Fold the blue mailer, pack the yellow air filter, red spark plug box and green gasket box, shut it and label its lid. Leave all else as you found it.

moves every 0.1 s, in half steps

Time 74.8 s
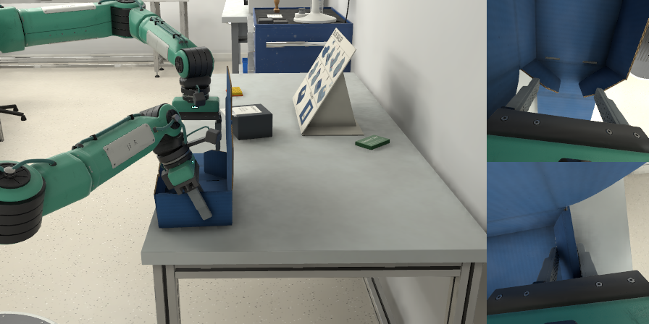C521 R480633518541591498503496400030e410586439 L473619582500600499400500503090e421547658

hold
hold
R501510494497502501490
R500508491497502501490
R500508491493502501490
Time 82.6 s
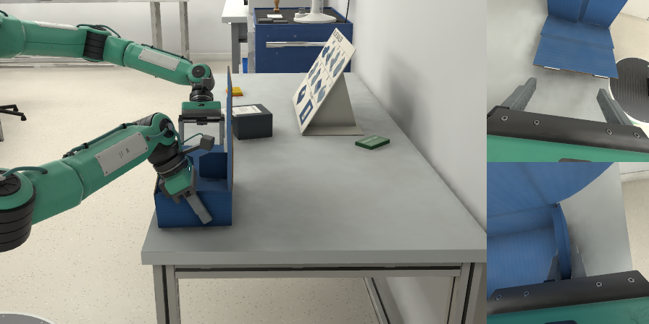C521 R480636515547588500503499400009e407587435 L473631622502571429400500497100e387571693

L498508479500500500460e513502491
L500514461500500500460e520504485
L501492448507496499460e521492488
L502464446514490498460e519476493
L503442453521476503462e520456496
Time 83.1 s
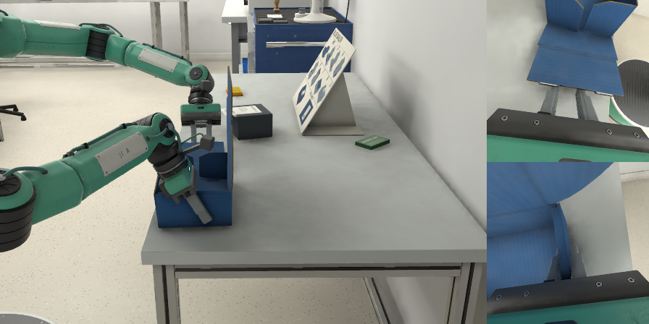C521 R480636515547588500503499400009e407587435 L474630612505574433400501494019e390569692

L506436461524462511500
L507442464521454516500
L507452464516450518500
L507458464513448519500
L506462461512446517500
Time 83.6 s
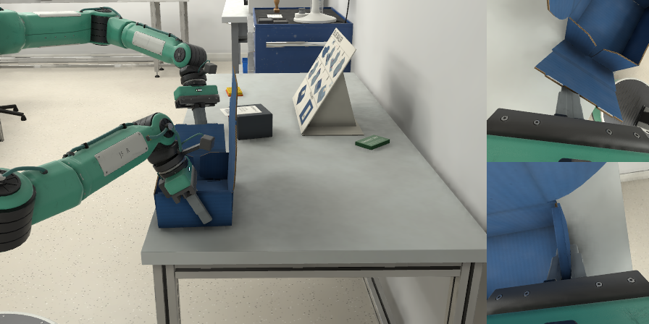C521 R480636515547588500503499400009e407587435 L476616603517585451411492455000e396557689

L505464459511444514500e537458471
L504468456510444511500
L508474453508444510500
L507478450507444508500
L506482448506442505500
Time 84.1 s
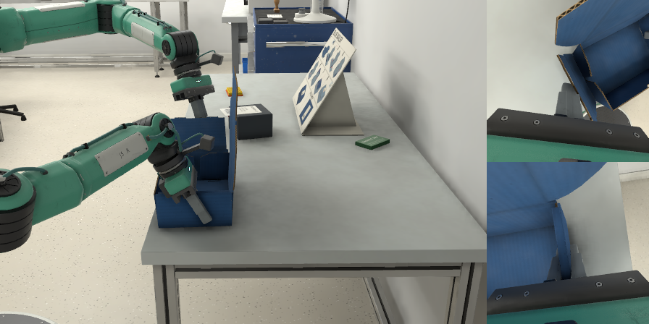C521 R480636515547588500502499400009e407587435 L477608592529591470445489417000e405548681

L505488445505442504500e546476446
L501492444502442501500e546478442
L500494445503444499500
L499498453502450496500
L499500462500460496500
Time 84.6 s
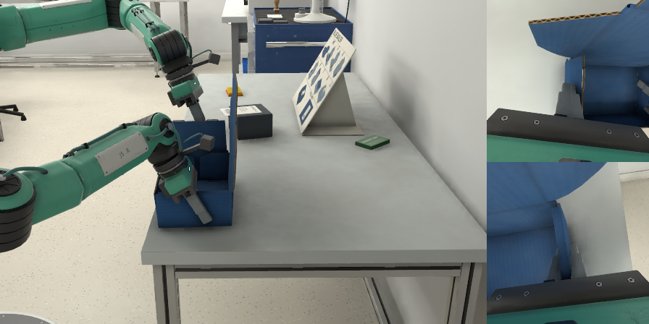C521 R480636515547588500503499400009e407587435 L478606578539591489492492401000e416543666

L499500478499476497500
hold
L498498499
hold
hold
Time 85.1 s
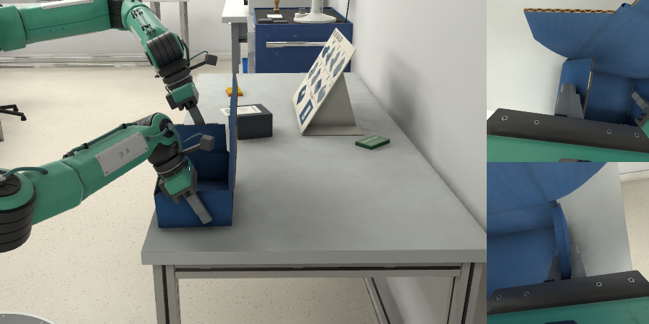C521 R480636515547588500503499400009e407587435 L478606575541591493503491400000e418543663

L499508502500500500540
L498520504500500500540
L498530504500500500540
L498536499500500500540e505516494
L499540493504500500533e510512483
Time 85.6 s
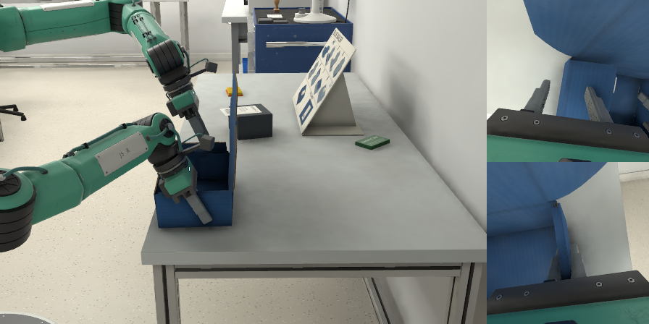C521 R480636515547588500503499400009e407587435 L478612576541591494503492400068e418545663

Re499506502 L497542488508500501500
L498540490513500501500e518518469
L498528495513500499500e516512474
Re499504502 L496522498
Le504500491
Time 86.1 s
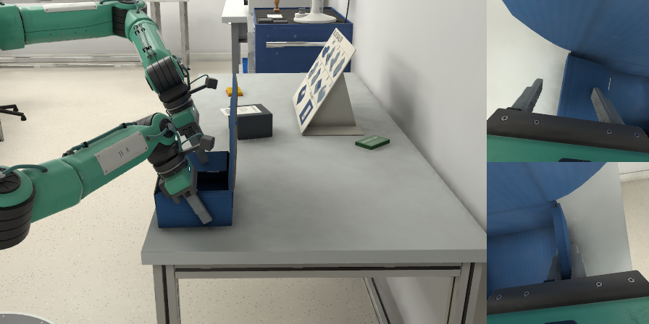C521 R480636515547588500503499400009e407586436 L478620574541591501503500400080e422548657

hold
hold
hold
L499500502
L499504502502500501460
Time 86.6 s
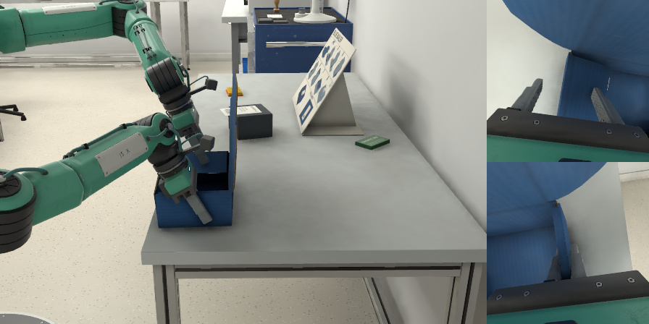C521 R480636515547588500503499400009e407587435 L478620574541591501503500400081e422547657

L500518500502500501460
L500532500504500500460
L498542504506500501475
L498544504506500501500
L497542501506500501500
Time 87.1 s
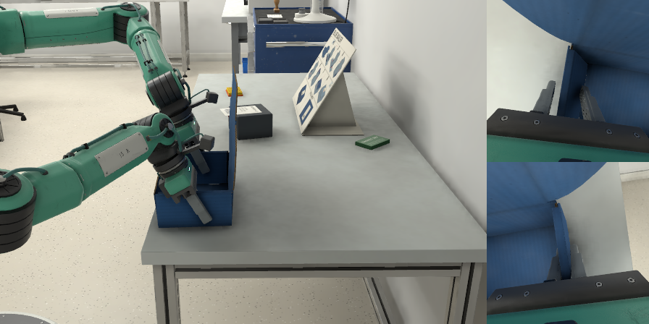C521 R480636515547588500503499400009e408587435 L478629574541591504503503400035e423551655

L498534499
L497522501504500500500
hold
L498508504502500501496
hold
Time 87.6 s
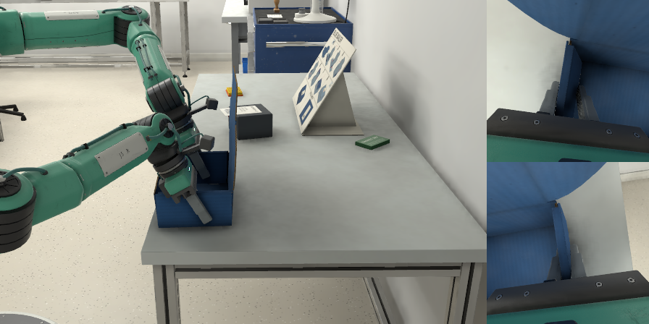C521 R480636515547588500503499400009e408587435 L478632574541591505503504400029e424553653

hold
hold
L498506505504500502490
L499506508504500502490
L498504510506500501490
L498504510506498501490
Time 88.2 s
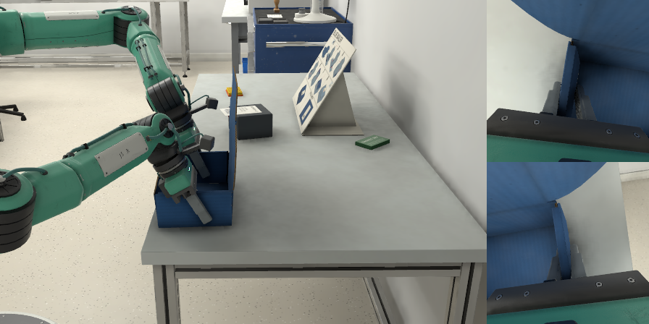C521 R480636515547588500503499400009e407587435 L478632574541591503502502400024e423554655

L498502510508498501490
L500502511508500501490
L500500511508500501490
L500500511508498501492
L499500506509500500494
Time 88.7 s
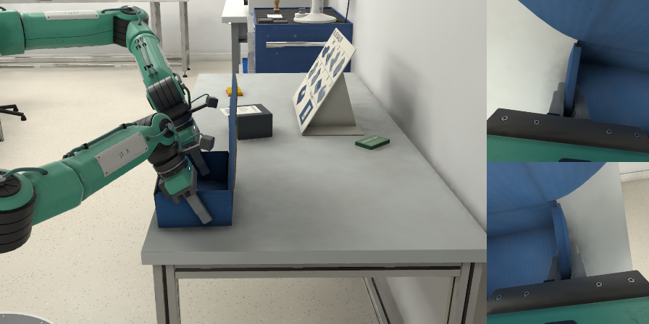C521 R480636515547588500503499400010e408587435 L478631576541591503503502400011e422554656

L500500504509500500495
L498500504506500501495
L498500504506498501495
L498502504506498501495
L500502504506500501508
hold
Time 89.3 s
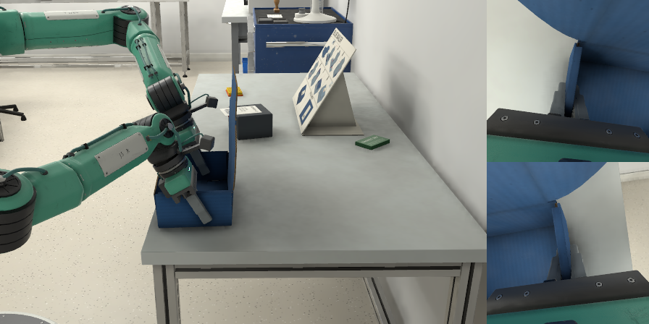C521 R480636515547588500503499400009e407587435 L478631576541591503502502400009e422554656

hold
L499504502503498497508
L499508502501498494500
L499512502499500493508e500502500
L499516502499500493500
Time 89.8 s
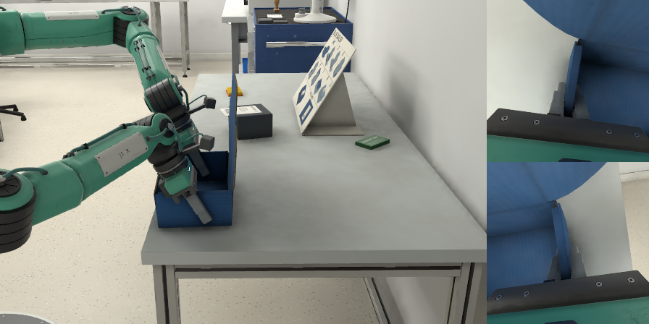C521 R480636515547588500503499400009e407587435 L478632576543590504503503400010e422554656

L499516502501500494500
L498514504501500494500
L498508504500500496500
hold
hold
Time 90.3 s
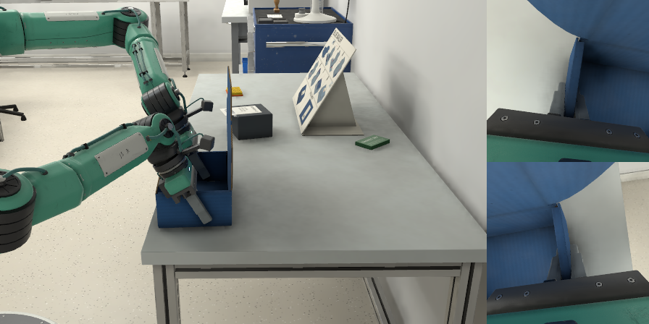C521 R480636515547588500503499400009e407587435 L478634576547588502503501400010e422555657

R500504500499500497521 L499504502501500498520
R500502500 L499502502
R500500500 L499500502
R498496499 L497494501
R491488500 L487476501
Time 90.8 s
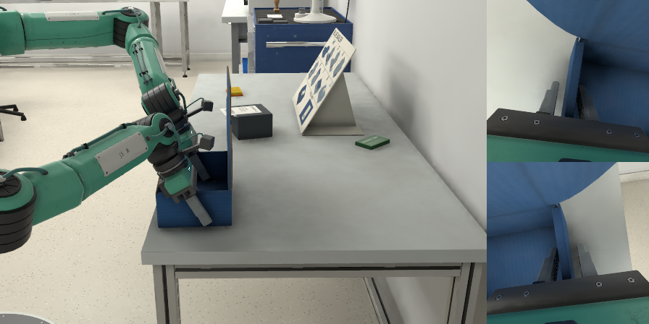C521 R480635515547588500503499400030e407587435 L478634576547588503503502400030e422554657

R482476501 L470452499
R474458499 L457428498501500498500
R468444499 L450414499e490454517
R465438500 L451408502e489448515
R467436500 L453412512502504501500e481450527
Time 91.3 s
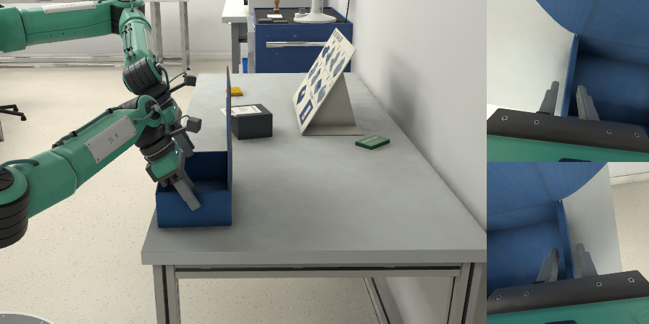C521 R474624515548588500503499400030e407583432 L468616576548588503503502400030e419545661

R465440500 L465442554505514504500e460468561
R466438498 L478472598506524507500e432482592
R468442483499500502500 L488494624507528510500e415492606
R474450464 L490502629507530510500e410504598
R485464436500502504500 L493502628507530510500e408506588
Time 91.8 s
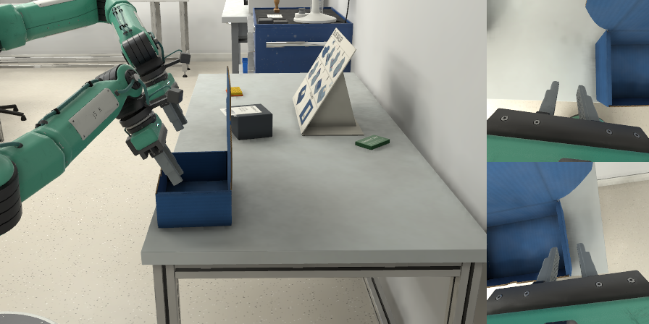C521 R466611513548588500503498400030e405577427 L463609596543590499485506401030e402540684

R492482420 L491504627508530510500e408510577
R496490411502502505500 L493504628508530510500e408512568
R498490411501502507500 L493504628508532510500e414510555
R498490411499504506500 L493502628507532510500
R497488413500502504500 L493502628507530510500
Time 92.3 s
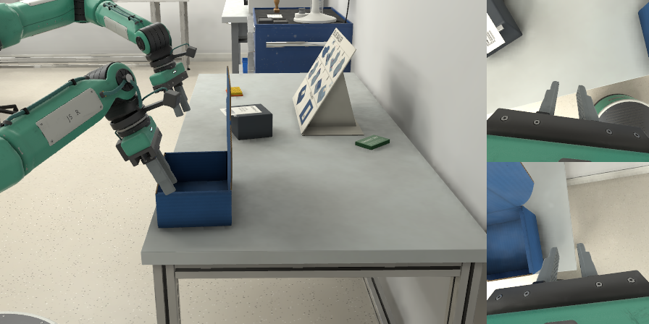C521 R465606490543590500501499400030e393572412 L461610634533594493455509411030e377543701

R496490411500502504500 L493504628508530510500
R496490411499502506500 L493504628509532509500
R498490411499502506500e453478463 L493504628509532509500
R497488413500502504500e452476465 L492502630508530510500
R496488412500504504500 L492502630508530510500
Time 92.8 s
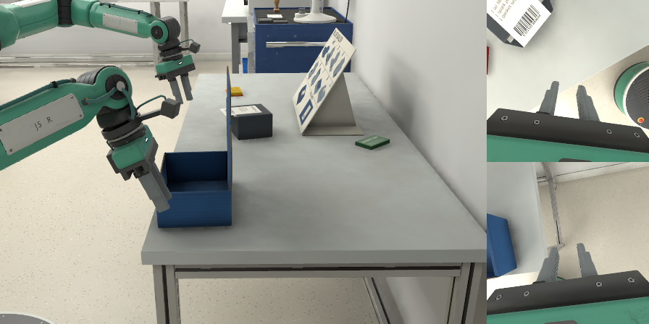C521 R464603467539592499499500400030e379567401 L459611668522597492432510428030e361547708

R493490413502504505500 L492502630507530508500
R482490417502502505500 L493502628507532508500e488496501
R463490426500502504500 L492502630508532510500
R440492449 L495500629509532509500
R423496472499500502500 L492504630509530509500
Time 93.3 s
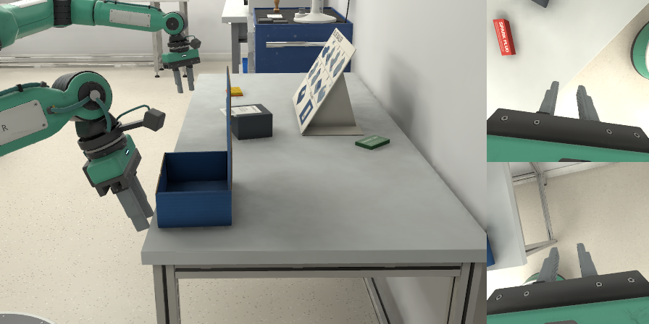C521 R457601447535594499497500400030e363562394 L457612702512599493413507451030e358547709

R415498490 L492504630509530509500
R413500498 L494502631508530510500
R419500501 L495502629508530510500e549496483
R428500500 L496502621509530509500e556496479
R445500501 L497502595508524506500e553498480
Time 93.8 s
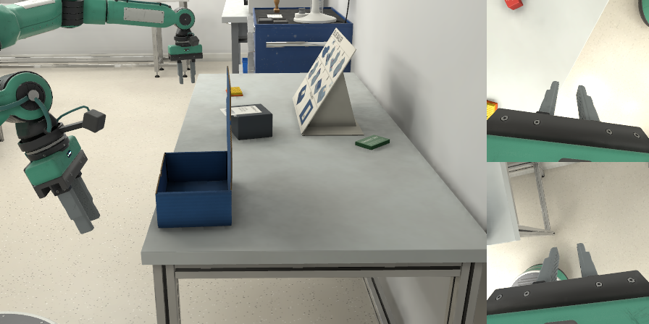C521 R436601447535594499497500400030e345556388 L456613737502600497403502476030e368547706

R464500501 L497500565506516505500e541502481
R483498499 L499498532504508502500e529498489
Le509500495
L500496500
L496498498502500501500
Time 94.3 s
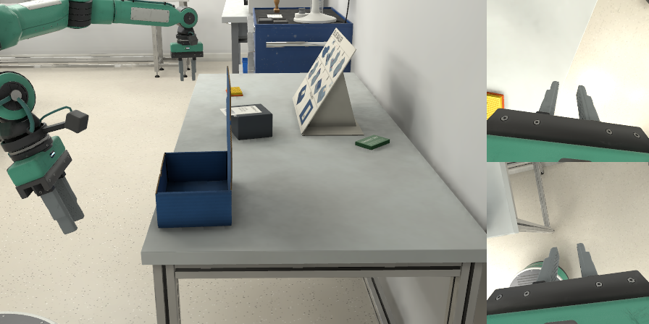C521 R431601447535594499497500400030e341555388 L455614746500600499401500483030e373547704

hold
R498500499 L499498497
hold
hold
R497500497
hold
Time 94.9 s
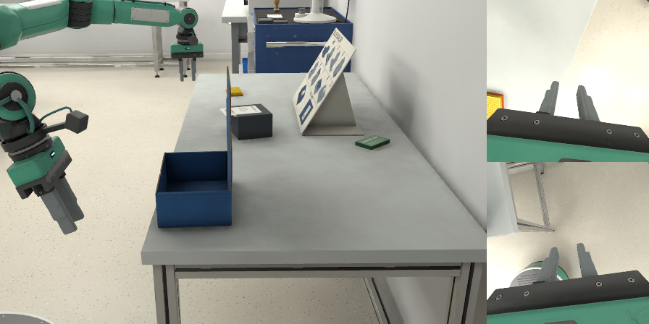C521 R431601447534594499497500400030e341555388 L455614745500600500401500483030e373547703

hold
hold
B502502500
B508509500
B517520500
L503504503 B525530499
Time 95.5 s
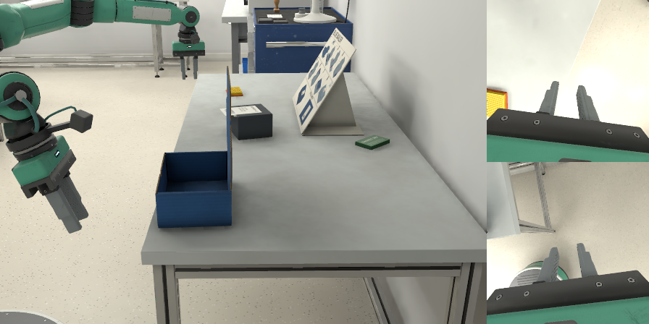C521 R433601448535594500497501400030e345555391 L457613747500600500401500483030e377547707

B532538499
B538544499
B541548499
B542549499
B541548499
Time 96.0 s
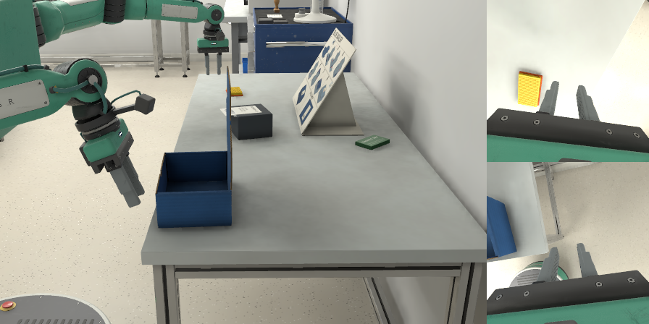C521 R454601472534594499497500400030e364555414 L480614771500600500401500484030e397547729

B538544499
B533538499
B527531500
B519522500
B509511500
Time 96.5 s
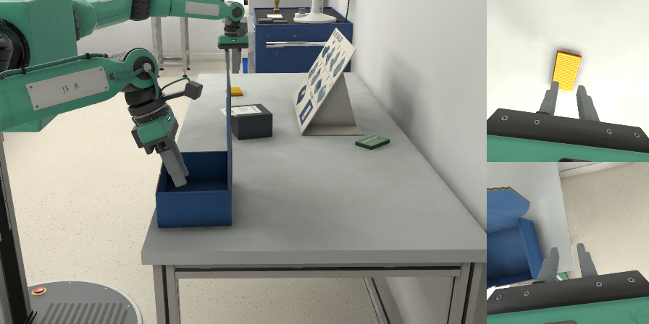C521 R471601490534594499497500400030e380554431 L497614789500600500401500484030e413547747

hold
hold
hold
hold
hold
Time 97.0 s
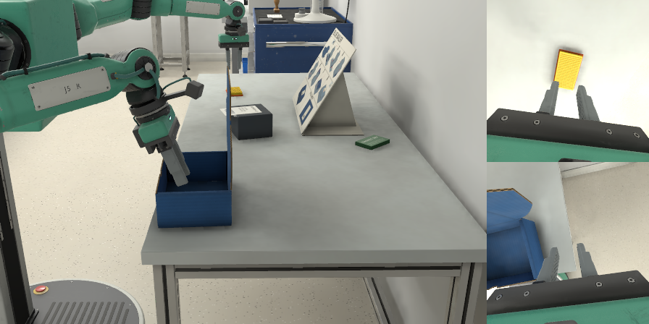C521 R471601490534594499497500400030e380555432 L497614789500600500401500484030e414547748

hold
hold
hold
hold
hold
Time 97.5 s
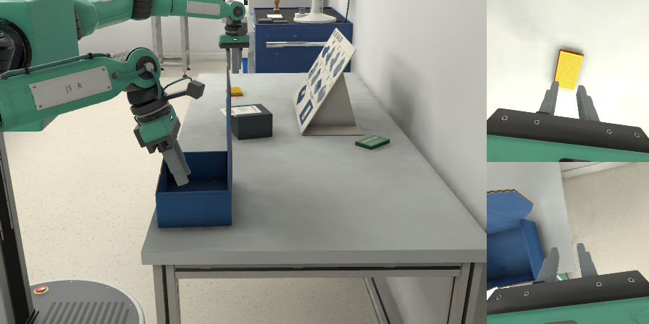C521 R471601490534594499497500400030e380555432 L497614789500600500401500484030e414547748

L494498499500500500540
L491500500500500500540
L491498500500500500540
L496498498500500500537
hold
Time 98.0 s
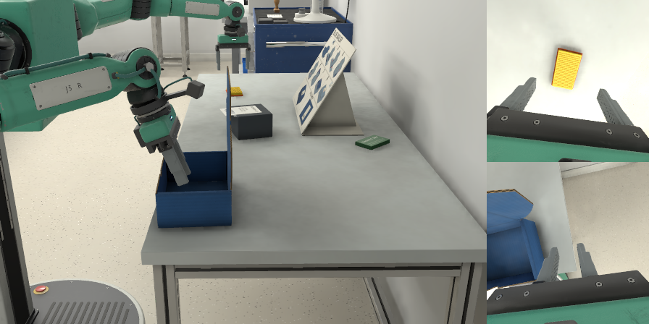C521 R471601490534594499497500400030e380555432 L496614790500600500401500484101e413547748

hold
hold
hold
L498528499500502500500
L498558499500504500500
L499580502500506500500
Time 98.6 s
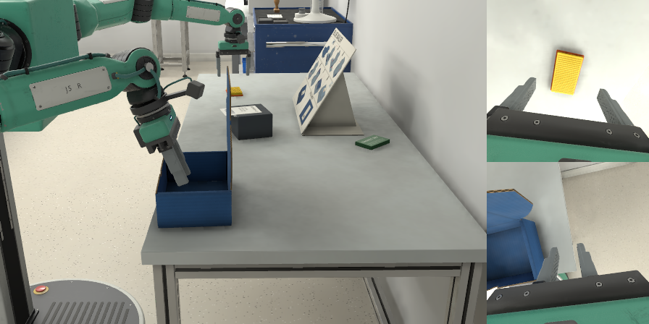C521 R471601490534594499497500400030e380555432 L496622790500600500401500486101e415549748

L499580502500506500500
L497568501501504498500
L498552499501502498500
L498540499
L499532497
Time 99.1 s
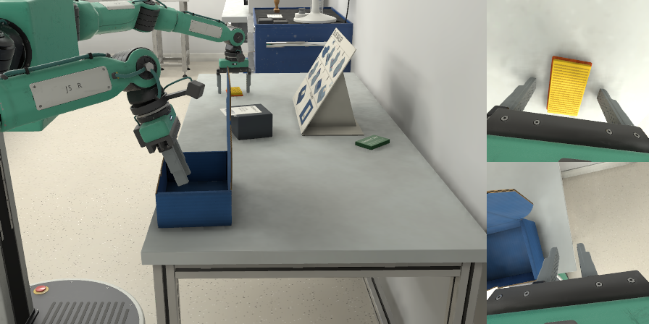C521 R471601490534594499497500400030e380555432 L497638790500600500401500488100e419556746

L498516499e510504493
L496512498e513500495
hold
hold
L498506499499500502460
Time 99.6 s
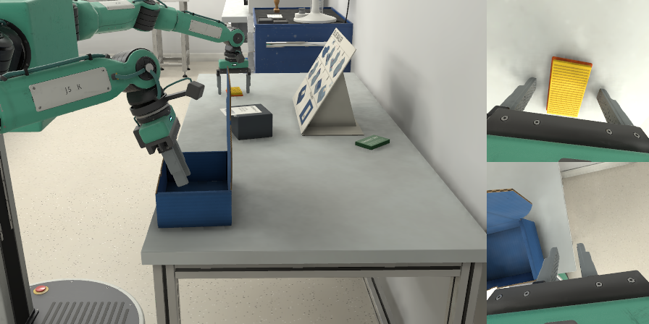C521 R471601490534594499497500400030e381555432 L496638790501600501401501488099e419556745

L498502499499500502460
L498502499500500500460
L492502499499500502481
hold
hold
hold
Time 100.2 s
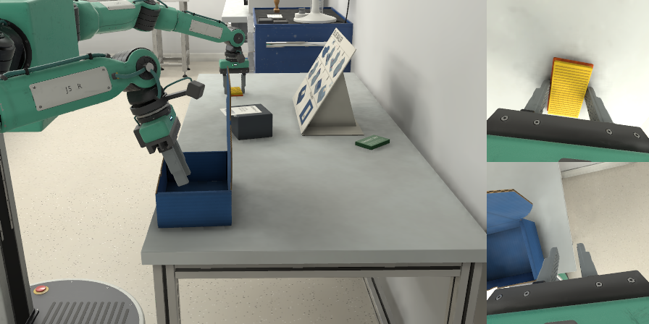C521 R471601490534594499497500400030e380555432 L497638790501600500401501489057e419556746

hold
L496470500
L496436500
L496404494
L493394481500498500500
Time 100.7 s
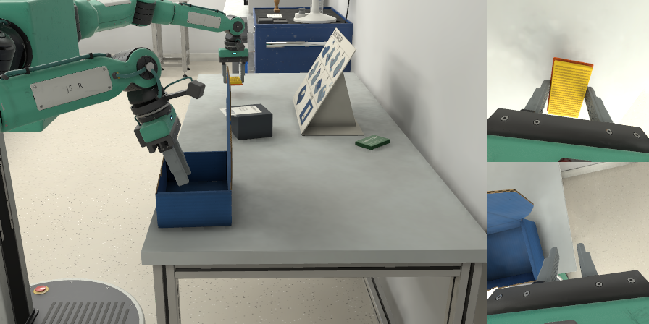C521 R471601491534594499497500400030e381555432 L496624789500600500401500488057e416552747

L487412446500494500500
L482440409500490500500e437476522
L476468384500488500500e440488521
L473486374499486502500e450496515
L471498371499486502500e462504511
